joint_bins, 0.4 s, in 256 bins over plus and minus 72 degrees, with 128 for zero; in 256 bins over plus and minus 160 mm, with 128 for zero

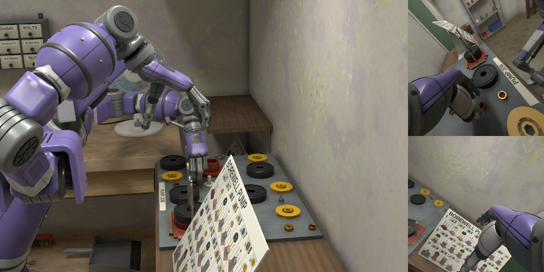R joints 36 122 50 113 118 -88 45, 378 -243 393, 0 0 -100, 100 0 0, 96, tips 15 -12 123, 21 106 124, 4 106 125, -13 107 122. L joints 109 76 -75 105 118 -71 -61, 452 272 49, 0 0 -100, -10 99 0, 31, tips 15 -24 124, 24 -69 125, 6 -70 125, -10 -40 66. Torso joints 298. Base. Camera 344 -1233 707, 9 94 -33, 99 -10 -3

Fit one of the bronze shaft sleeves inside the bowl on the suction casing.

128 128 128 128 128 128 128 255 128 128 128 128 128 128 128 128 128 128 128 128 124 127 127 127 127 132 125 81 128 128 128 128 128 128 128 128 128 128 128 128 128 128 128 128
